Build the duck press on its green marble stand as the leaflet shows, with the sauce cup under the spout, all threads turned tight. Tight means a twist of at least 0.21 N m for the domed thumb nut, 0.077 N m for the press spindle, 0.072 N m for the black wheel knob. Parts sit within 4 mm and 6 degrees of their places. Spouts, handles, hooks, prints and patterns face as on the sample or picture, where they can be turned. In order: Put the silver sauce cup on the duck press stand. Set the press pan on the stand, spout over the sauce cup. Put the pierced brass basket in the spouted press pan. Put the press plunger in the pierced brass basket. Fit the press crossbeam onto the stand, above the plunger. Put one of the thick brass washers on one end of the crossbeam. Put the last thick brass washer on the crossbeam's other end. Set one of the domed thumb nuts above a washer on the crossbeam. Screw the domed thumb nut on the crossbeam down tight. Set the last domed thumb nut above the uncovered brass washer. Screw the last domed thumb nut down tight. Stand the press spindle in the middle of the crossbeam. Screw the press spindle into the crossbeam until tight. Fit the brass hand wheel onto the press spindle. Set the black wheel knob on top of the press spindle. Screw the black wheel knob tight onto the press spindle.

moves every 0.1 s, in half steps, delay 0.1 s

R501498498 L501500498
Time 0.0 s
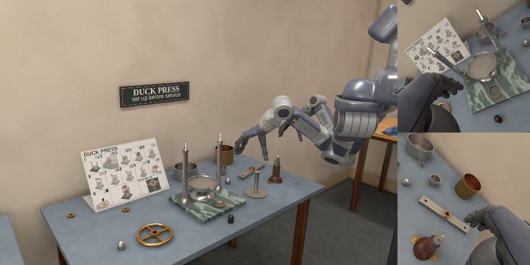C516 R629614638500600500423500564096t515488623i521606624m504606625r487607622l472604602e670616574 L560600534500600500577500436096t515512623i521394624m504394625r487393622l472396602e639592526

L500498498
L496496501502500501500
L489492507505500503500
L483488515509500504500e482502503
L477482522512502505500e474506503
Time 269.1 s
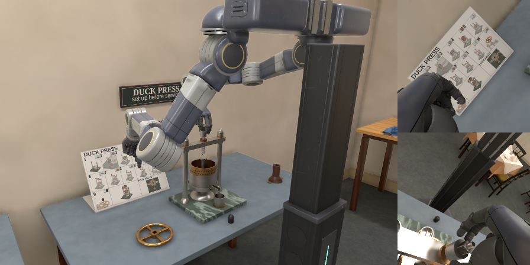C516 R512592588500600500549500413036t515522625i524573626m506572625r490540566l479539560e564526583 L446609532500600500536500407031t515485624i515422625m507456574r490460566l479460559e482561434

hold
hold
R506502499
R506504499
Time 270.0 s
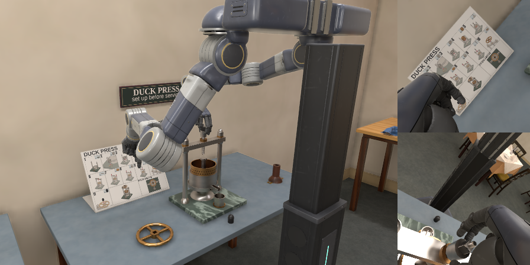C516 R512592588500600500549500413035t515522625i524573626m506572625r490540566l479539560e564527583 L446610531500600500536500407031t515485624i515422625m507456574r490460566l479460559e482561434

R503500497500510502500t500506499i500492499m500494499e506494507
R504498499500518500500t500502499m500498499
R504500499500550500500t501510497i499494498m500497498r500500499l500500499
R504500499500584500500t502518495i498491497m500493497r500500497l500500497
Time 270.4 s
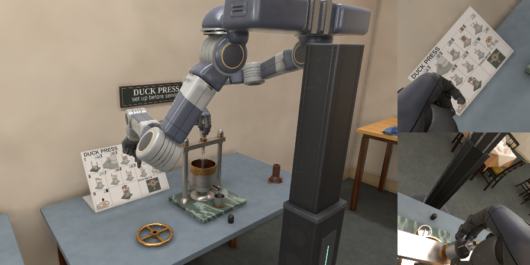C516 R512593588500600500537500407025t515525625i524565626m506565625r490540566l479539560e566526584 L446610531500600500536500407031t515485624i515422625m507456574r490460566l479460559e482561434

R506498499500598502500t502517496l501500497
R506496499500602502500t502518495i498491497m500493497r500500497e610542517
R506496499498602500500t503520494i499490497m500492497r500500497l501501498
R505496497498602500500t504522494i498489497m500491497l500500498e602540495
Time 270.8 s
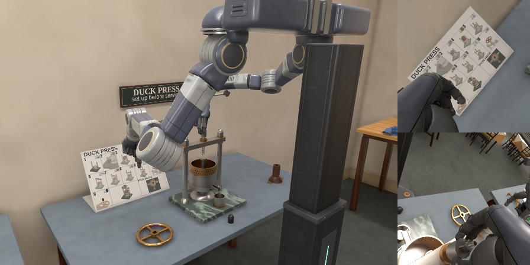C516 R512593588500600501473501404022t514527624i524565625m506564625r490540563l479539557e587535590 L446610532500600500536500407031t515485624i515422625m507456574r490460566l479460559e482561434

R503496497500602500500r500500497l500500498
R505496497500602500500r500500497l500500498
R505496497500596502500i498488496l500501498e566526477
R503498495500590500500
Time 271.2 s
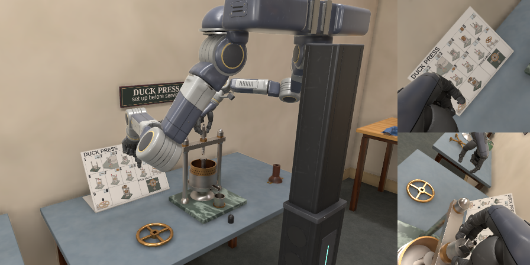C516 R512593588500600500409500459022t514528624i524566626m506565625r491540559l479540554e608544587 L446609532500600500536500407031t515485624i515422625m507456574r490460566l479460559e482561434

R503498495500588500500i498487496m499489496r499501498l500501498
R503496495500588500500
R503496495502592500500
R501496496502598500500r500501499l500501499
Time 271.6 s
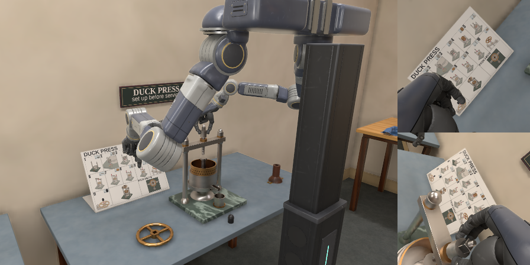C516 R512593588500600499401500516022t514528624i524565626m505565625r490541557l478541552e616550581 L446609532500600500536500407031t515485624i515422625m507456574r490460566l479460559e482561434

R501496496502600500500
R501496496502602500500e427532473
R501496498502602500500r500502499
R501496498501602498500e402504490
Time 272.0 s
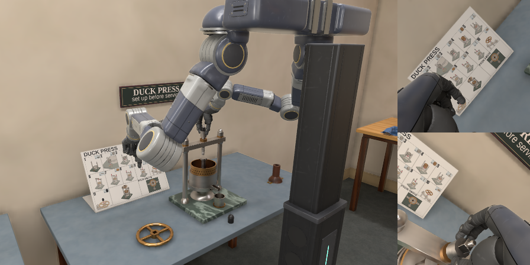C516 R512593588499600499448500585022t515528624i523565626m505564625r490542556l478542551e606560572 L446609532500600500536500407031t515485624i515422625m507456574r490460566l479460559e482561434

R501496498501594498500
R501494498501576498500
R501494498501552498500
R501494498502524500500
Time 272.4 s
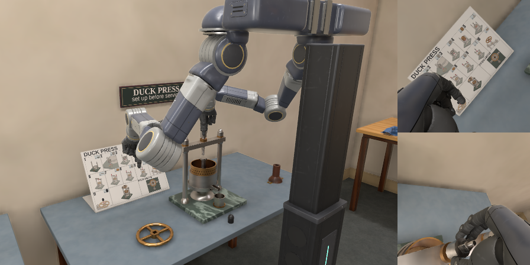C516 R512593588499600500504500600022t515528625i523565626m505564625r490543555l478542551e588560569 L446610532500600500536500407031t515485624i515422625m507456574r490460566l479460559e482561434

hold
hold
Rt503518494i499488496m501492496
Rt501510497i499494498m500496498
R501496498500496500500t500501500i500499500m500499500
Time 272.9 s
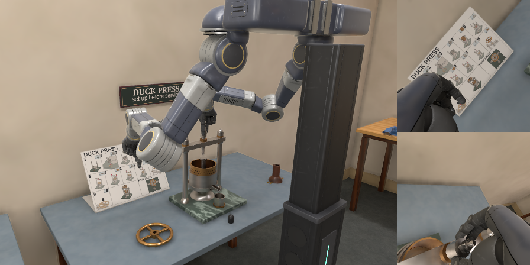C516 R512593588499600500515500599022t515528625i523565626m505564625r490543555l478542551e585560568 L446609532500600500536500407031t515485624i515422625m507456574r490460566l479460559e482561434

R501496498500492500500t500499500i499501500m499501500
R501496498500490500500t500498500i500503500m500502500
R501498498500470500500t500497500i500504500m500504500e526498512
R504500499500434500500t500494500i500506500m500506500r500499502l500499501
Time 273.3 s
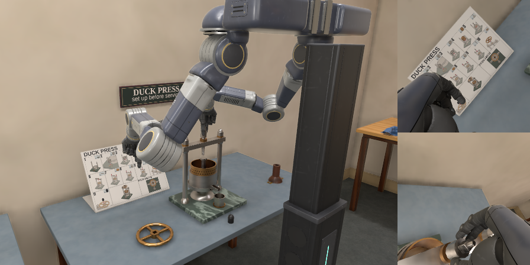C516 R512593588499600500510500599026t515525625i523568626m505566626r490543555l478542551e586560568 L446609531500600500536500407031t515485624i515422625m507456574r490460566l479460559e482561434

R504500501500408500500t500496500i500504500m501506500r500498504l500498504e586504513
R504500499500400500500m501504500r500497505l501497504
R504500499500398500500m501501500r500499506l501499505e585484517
R503500497500398500500
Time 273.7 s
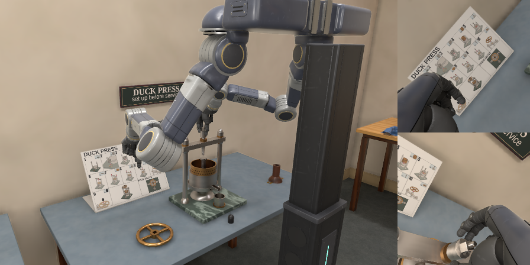C516 R512593588500600500450500587037t515521625i524573626m506573626r490541559l478540554e602561571 L446609531500600500536500407031t515485624i515422625m507456574r490460566l479460559e482561434

R504498499500400500500r500500502l500500503e559456538
R502498500500404500500r500500502
R502500501498406500500r500500502l500500502
R502500501498410500500
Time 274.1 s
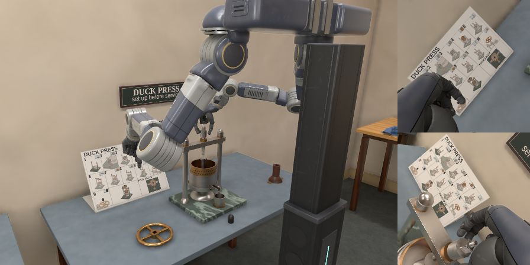C516 R512593587501600501407501537037t515521625i524573626m506573626r490541563l478539558e615552579 L446610531500600500536500407031t515485624i515422625m507456574r490460566l479460559e482561434

R502498501499412502500r500500502
R500496500499408502500
R500496498500404500500
R500496498500400500500
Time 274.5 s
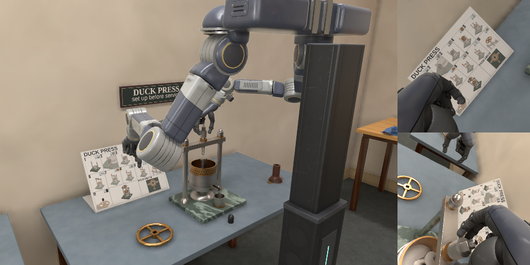C516 R512593588501600500408501460037t515521625i524573626m506573626r490541566l478539559e611543587 L446609532500600500536500407031t515485624i515422625m507456574r490460566l479460559e482561434

R500498498500398502500e404462519
R501498498500398502500
R501498498500398500500
R501498498500398500500
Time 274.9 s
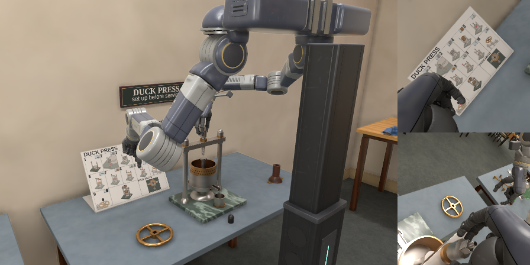C516 R512593588500600500462500408037t515521625i524573626m506573626r490541566l478539559e591535590 L446610532500600500536500407031t515485624i515422625m507456574r490460566l479460559e482561434

R501498498500400500500e386458474
R503500497502414500500
R504498499502434500500
R504498501500460500500
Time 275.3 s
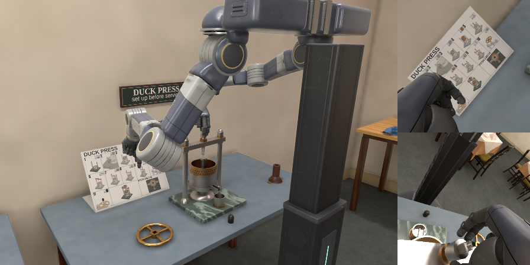C516 R512593587500600500533500406037t515521625i524573626m506573626r490541566l478539559e569527585 L446610531500600500536500407031t515485624i515422625m507456574r490460566l479460559e482561434

hold
hold
hold
hold
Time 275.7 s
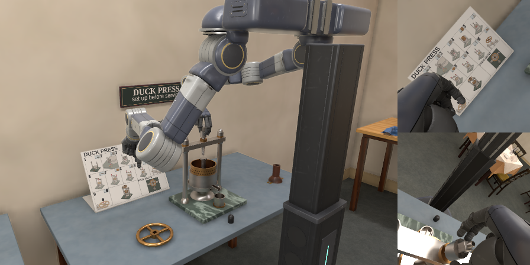C516 R512593588500600500549500413037t515521625i524573626m506573626r490541566l478539559e564526583 L446609531500600500536500407031t515485624i515422625m507456574r490460566l479460559e482561434

R504502499502502500500t500508500i500493500m500493500
R506504499502504500500t500511500m500489500
R506502499502508500500t500506500i500493500m500494500
R506500499500518500500t500500499i500494499m500495499
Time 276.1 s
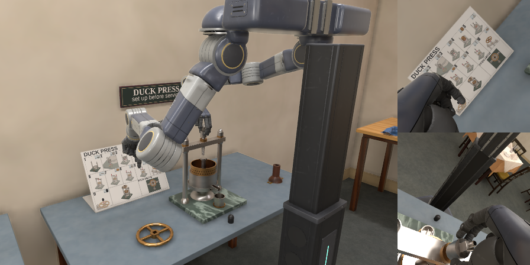C516 R512593588500600501548500412026t515526625i524568626m506567626r490541566l478539559e564526583 L446610531500600500536500407031t515485624i515422625m507456574r490460566l479460559e482561434

R506500499500552502500t501509498m500496498r500500499e545510523
R504500499500586502500t502518495i499493498m500492497r500500497l501500498
R506498500499600502500t503523493i498492497m500492496
R506498499499602502500t504523493i498490497m499490496r500500497l501500497e610540517
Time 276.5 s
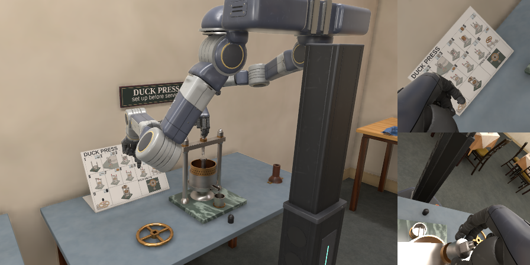C516 R512594588500600501512501401023t514526625i524565626m506565626r490541565l479539559e575529588 L445610531500600500536500407031t515485624i515422625m507456574r490460566l479460559e482561434

R506498499500602500500r500500497
R505498497500602500500l500500498
R503498497500604502500r500500497l500500498e598536487
R503496497500602502500
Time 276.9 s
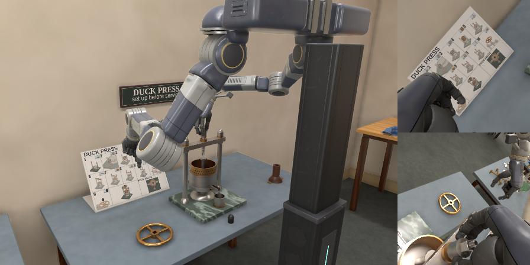C516 R512594588501600501447501415022t514528624i524565626m505565625r490541562l479539556e599538589 L446610532500600500536500407031t515485624i515422625m507456574r490460566l479460559e482561434

R505498497499596502500r500500497l500501498e566540469
R503498497499592502500e546546461
R503498497500590500500i498488496r499501498l500501498
R503496497502590500500
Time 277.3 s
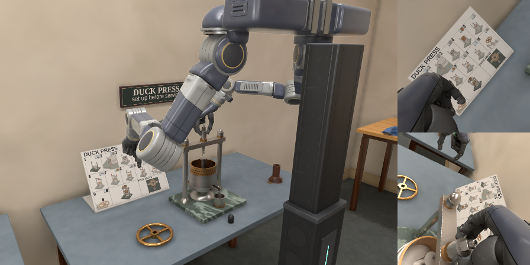C516 R512594588500600500402500483022t514529624i524566626m505565626r491540558l479540553e614547584 L446609532500600500536500407031t515485624i515422625m507456574r490460566l479460559e482561434

R503496497502592501500
R501496498500596502500t503520493r500501499l500501499
R501496498500600500500
R501496498502604500500
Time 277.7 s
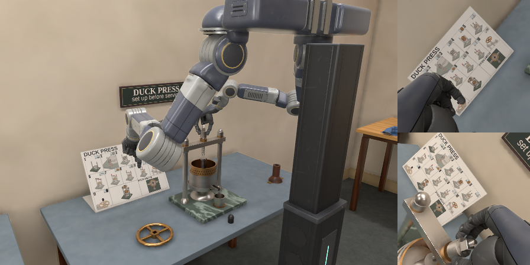C516 R512594588500600500414500550022t515529624i523566626m505565626r490541557l478541552e613557575 L446609532500600500536500407031t515485624i515422625m507456574r490460566l479460559e482561434

R502496500502604500500r500501499l500500499e415518483
R502496500502604500500
R502494500502594500500
R504494499502576500500e427488496
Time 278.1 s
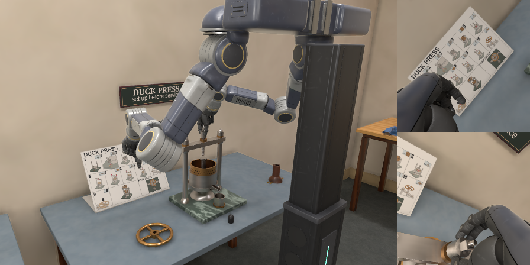C516 R512594588500600499465500594022t515528624i523566626m505565625r490542556l478542551e596562569 L446610531500600500536500407031t515485624i515422625m507456574r490460566l479460559e482561434

R504494499502550500500t501518495i499489497m501491496
R504494499502522500500t500514496i499491498m501493497
hold
hold
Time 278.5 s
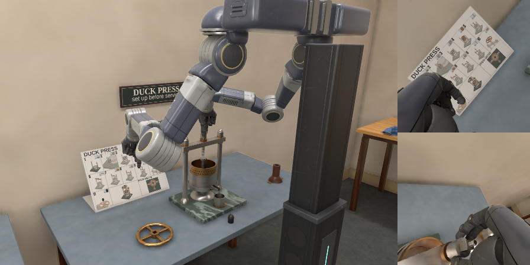C516 R512594588500600501514499599022t515528624i524566626m506565626r490543556l478542551e585561567 L445610532500600500536500407031t515485624i515422625m507456574r490460566l479460559e482561434

R504494499500500500500
Rt501512497i499493498m500494498
R504496499500498502500t500505499i500497499m500498499
R504496499500496502500t500499500i500501500m500501500
R504498499500492500500t500498500i500502500m500502500
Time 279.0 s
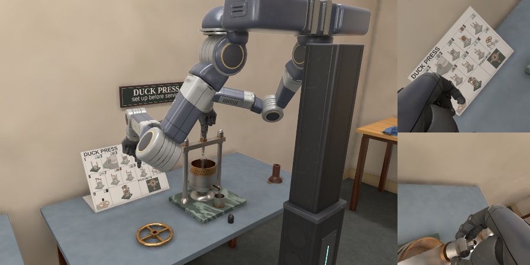C516 R512594588500600501514499599023t515527624i524566626m507565626r490543556l478542551e585561567 L446610532500600500536500407031t515485624i515422625m507456574r490460566l479460559e482561434

R502498500500484500500t500497500i499503500m500503500
R502500500500454500500t500496500i500504500m500504500
R504500499500420498500t500495500i500505500m500505500r500498503l500499501e575506510
R506500499500404498500t500497500r500498506l501498505
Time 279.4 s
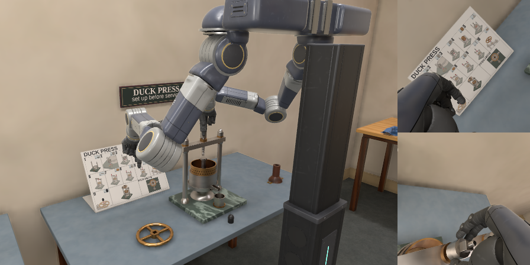C516 R512594588500600501503499600029t515524624i524569626m507568626r490543556l478542551e590562568 L446609531500600500536500407031t515485624i515422625m507456574r490460566l479460559e482561434

R504500499500400500500r500498506l501499504e588494513
R503498497498400500500r500500503l501499503
R503498497498400500500r500500502l501498503e566468533
R501500498500402502500r500500502
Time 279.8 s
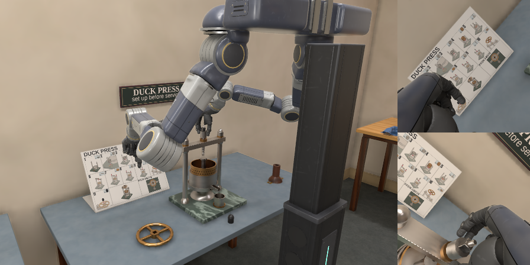C516 R512594588501600501429500570037t515521624i524573626m507572626r490540562l479540555e608560571 L446609531500600500536500407031t515485624i515422625m507456574r490460566l479460559e482561434

R502500500500406500500
R502498501498408499500r500500502l500500501
R502498501498408500500r500500502
R500498500499408502500r500500502l500501501
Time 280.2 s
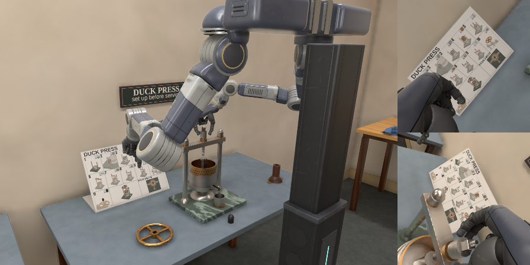C516 R513594588501600501401501514037t515521624i524573626m507572626r490540564l479538557e615549581 L446609532500600500536500407031t515485624i515422625m507456574r490460566l479460559e482561434

R500496498498408500500
R500496498500404500500l500501501
R500498498500402500500
R500498498500400500500l500500501e402456519
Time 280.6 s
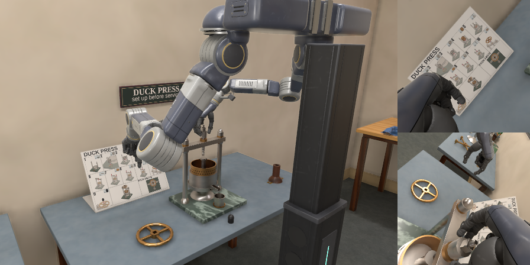C516 R513594588501600501421501438037t515521624i524573626m507572626r490540566l479539559e605542588 L446609532500600500536500407031t515485624i515422625m507456574r490460566l479460559e482561434

R501498498500400500500
R501498498500400500500
R501498498500400500500
R503498497500412500500e399458478
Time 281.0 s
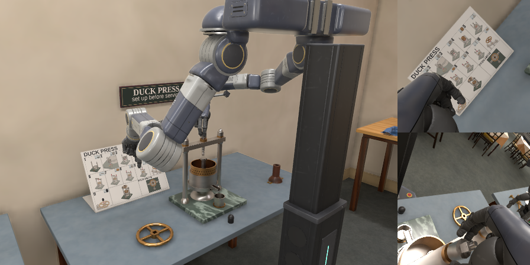C516 R512594588500600501486501401037t515521624i524573626m507572626r490540566l479539559e583533589 L446610532500600500536500407031t515485624i515422625m507456574r490460566l479460559e482561434

R504500499502430500500
R504498501502454500500
R504498499500480500500
hold
